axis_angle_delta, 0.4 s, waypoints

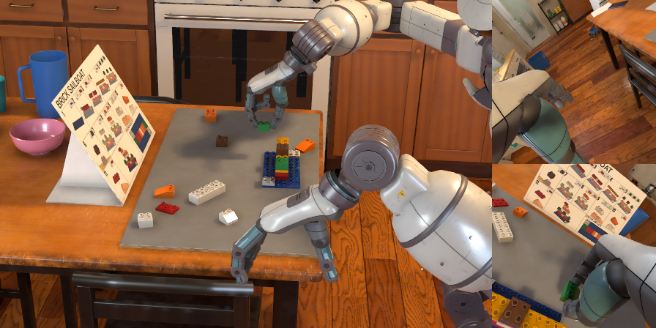R 689 -253 117, 1 0 -100, 100 -4 1, 12, tips 22 36 153, 23 81 155, 9 55 79. L 621 594 229, 0 0 -100, -100 0 0, 119, tips 21 13 152, 30 -130 154, 6 -130 154. Base. Camera 632 1672 969, 5 -89 -45, -100 -6 1

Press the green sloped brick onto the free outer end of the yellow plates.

right position: -4.9 -1.0 -0.2; rotation: -0.01 0.30 0.95 2.5; gripper: 0.0; thumb: 0.2 1.9 -0.6; index: 0.3 -2.0 -0.6; middle: 0.0 0.0 0.0
left position: 0.0 0.0 0.1; rotation: 0.87 0.09 0.48 0.1
base: 0.0 0.0 0.0
